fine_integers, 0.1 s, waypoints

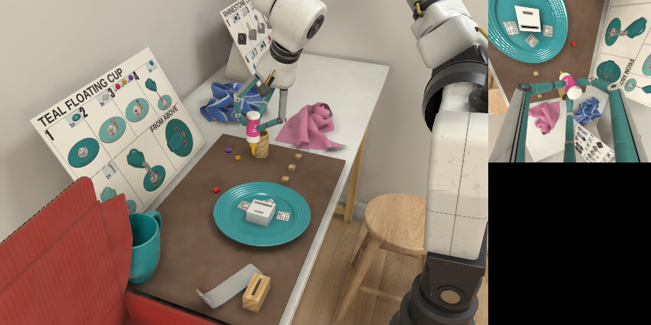R 468 -121 182, 36 -18 -91, 83 -39 40, 27, tips 0 -16 199, 18 11 200, -19 11 199. Base. Camera 106 699 689, 35 -74 -57, -90 -43 0
46792,-12141,18224,23439,14756,3053,2683,0,-1574,19898,1845,1067,19972,-1928,1140,19944,0,0,0

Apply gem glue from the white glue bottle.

49448,-21916,19637,23391,14686,3145,1227,0,-1246,19840,647,733,19661,-748,791,19635,-4,77,-2
